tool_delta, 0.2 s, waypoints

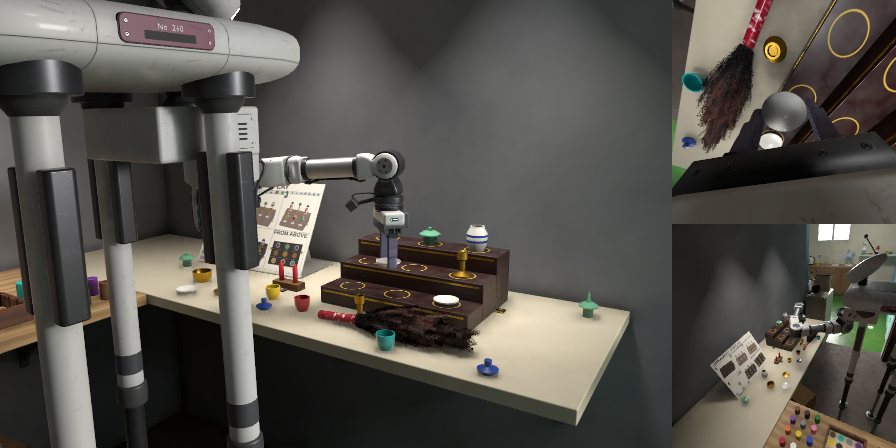R 117 344 1278, 0 100 0, -16 0 99, 57. Base. Camera 485, 0 20 98, 100 2 0

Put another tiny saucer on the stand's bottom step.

R495504508500500487490
